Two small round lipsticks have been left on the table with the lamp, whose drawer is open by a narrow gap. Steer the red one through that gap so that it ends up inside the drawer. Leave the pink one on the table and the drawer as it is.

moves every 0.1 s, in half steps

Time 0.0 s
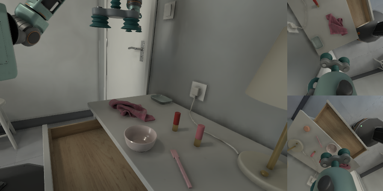C518 R491494311504600504400504493040e408426301 L490483436505600493401506509040e414424450

hold
L505506497
L516514490500498500500
L533530477499492496500
L551546464500484492500
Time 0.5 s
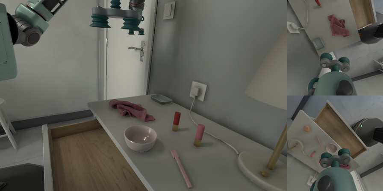C518 R491494311504600504400504493040e408426301 L494487433507599492400508506040e417426449

L558556460500472485500
L560558460497460482500
L558554460494452477500
L555552463494450475500
L551550464492452475500
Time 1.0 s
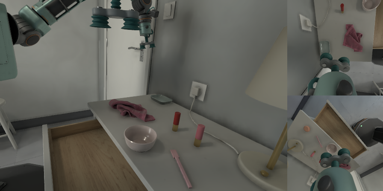C518 R491494311504600504400504493040e408426301 L509502423526596496408523469040e428436451

L551550464490452476500
L551550464487452474500
L551552464485452473500
L549552465483454473500
L548552463481456474500
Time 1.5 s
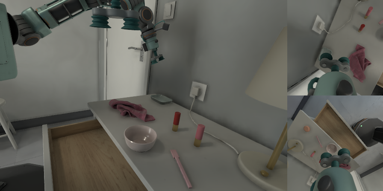C518 R491494311504600504400504493040e408426301 L522515414547588499436534431040e436446450

L548552463478456472500
L549554465478458472500
L547554465476458471500
L547556465474460472500
L544556464472462472500
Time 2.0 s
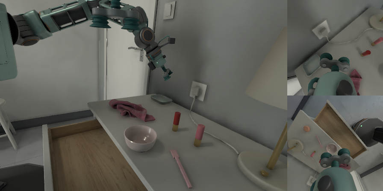C518 R491494311504600504400504493040e408426301 L535529404566575503473527408040e445458445

L544558464470464473500
L546560461468464471500
L548566461468466471500
L547576457473472474500
L546586455479480481500
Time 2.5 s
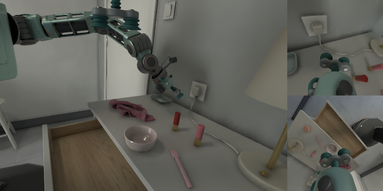C518 R491494311504600504400504493040e408426301 L547547394580560507505504400040e454476435

L540586457486488487500
L530578463
L516560473
L506542482
L502524491
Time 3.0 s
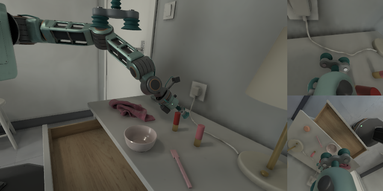C518 R491494311504600504400504493040e408426301 L552563387582557507509500400040e457493423

L501512496
L500504498
hold
hold
L500500500
L498502490
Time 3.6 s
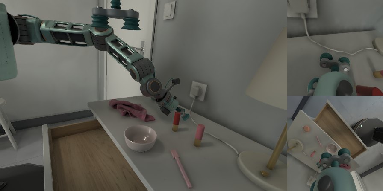C518 R491494311504600504400504493040e408426301 L552564387582557507508500400040e457494422

L495504481
L493510471
L490516470
L489518472
L489516482
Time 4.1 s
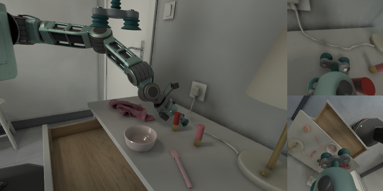C518 R491494311504600504400504493040e408426301 L550567380582557507508500400040e457497417

L488514486
L486510487
L484504487500502500500
L483500490
L476500488498504500500e501498520
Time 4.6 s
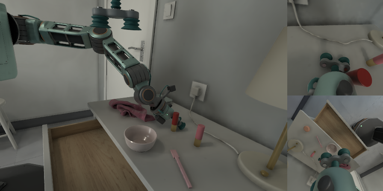C518 R491494311504600504400504493040e408426301 L547569377582557506508500400040e456497417

L468500481498504500500e504500522
L458500480500508500500
L446498477500512500500
L440498476500516500500
L438500477500518500500
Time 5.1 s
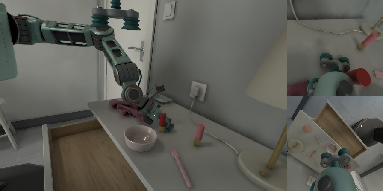C518 R491494311504600504400504493040e408426301 L535569371582557499499500400040e457495424

L439500479500520500500
L437500479500522500500
L436500483500522500500
L434500486500520502500
L435500490500514502500e498480515
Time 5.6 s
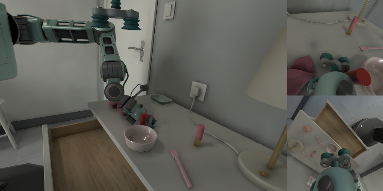C518 R491494311504600504400504493040e408426301 L517569366580557483479500402040e456489431

L436498492500510500500
L434500494500508500500
L433500497500508500500
L435500496500510500500
L436500494500512500500
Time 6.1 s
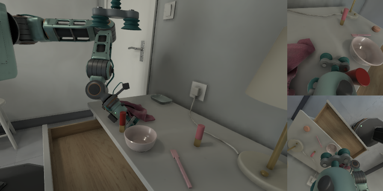C518 R491494311504600504400504493040e408426301 L500569365579557476471500404040e456487434

L443500494500512500500
L450500496500510500500
L458500498500508500500
L462500497500506500500
L466500496500506500500
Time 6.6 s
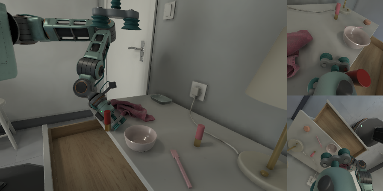C518 R491494311504600504400504493040e408426301 L488569364577556470464500407040e455486436

L468500498500506500500e500494498
L473500499
L477500500500502500500
L487500499
hold
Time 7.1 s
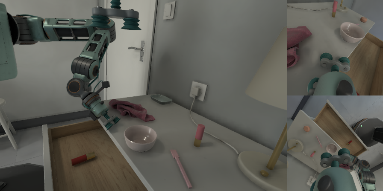C518 R491494311504600504400504493040e408426301 L482569363576556468462500408040e455486436

hold
hold
hold
hold
L500484500500502502500
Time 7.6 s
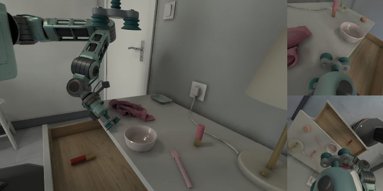C518 R491494311504600504400504493040e408426301 L482569363576557468462500408040e455486436

L498466500501504506500
L495444503507508513500
L487430507512512522500
L478422512515514527500
L469422516515516527500
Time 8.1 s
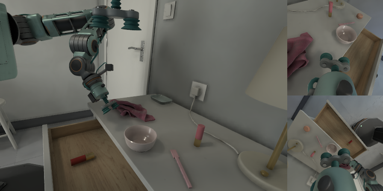C518 R491494311504600504400504493040e408426301 L479553365563570467453501412040e452472441

L466432519513516526500
L464444520512514522500
L470460518508508515500
L478474512
L489488505
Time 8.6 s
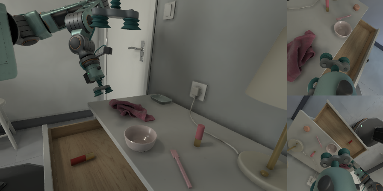C518 R491494311504600504400504493040e408426301 L472542369551580467446500416040e445458448

hold
hold
hold
hold
hold
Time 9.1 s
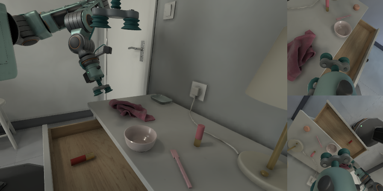C518 R491494311504600504400504493040e408426301 L472542369551580467446500416040e445458448

hold
hold
hold
hold
hold
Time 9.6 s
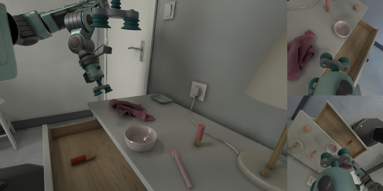C518 R491494311504600504400504493040e408426301 L472542369551580467446500416040e445458448

done
